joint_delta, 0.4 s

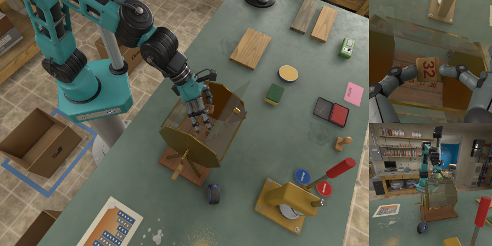R joints -52 13 104 5 17 76, 390 436 319, 50 51 -70, 83 -52 21, 25, tips 0 -23 108, 19 73 117, 0 17 109, -19 74 117. Camera 660 259 875, -40 15 -90, 26 96 5

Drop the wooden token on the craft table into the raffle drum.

R500500500500500500504t500498500i500500500m500501500r500500500
